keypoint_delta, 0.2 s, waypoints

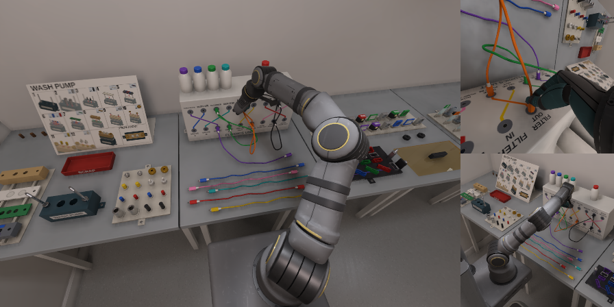R 50 494 638, 12 70 70, -80 49 -34, 0, tips 20 35 105, 14 47 107, 6 37 55. Base. Head -10 51. Camera 675, 0 77 63, 100 0 0

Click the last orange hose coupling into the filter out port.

R500503502500496503500497503t494507498i501488496m500500500 B500500500
